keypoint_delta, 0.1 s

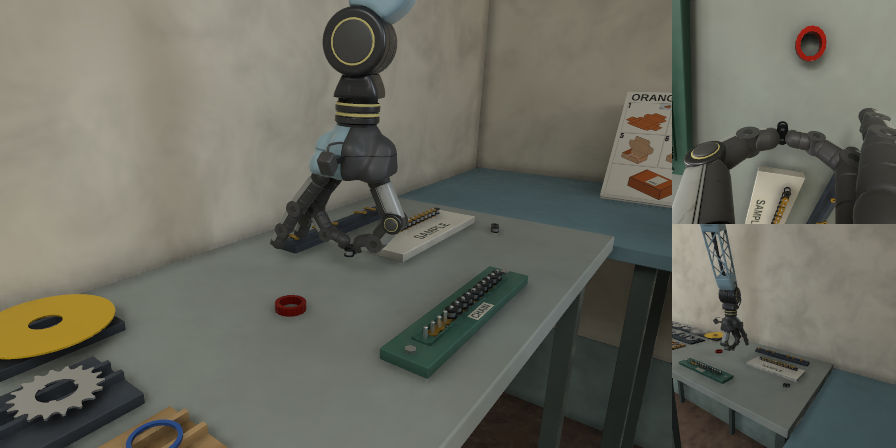R 20 242 666, -4 100 2, -89 -5 46, 6, tips 0 -18 159, 30 104 172, 0 12 160, -30 101 174. Camera 1159, 0 30 95, 100 0 0

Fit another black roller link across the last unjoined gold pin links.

R538500450499500501512501498t500505497i500497501m500492495r500495502
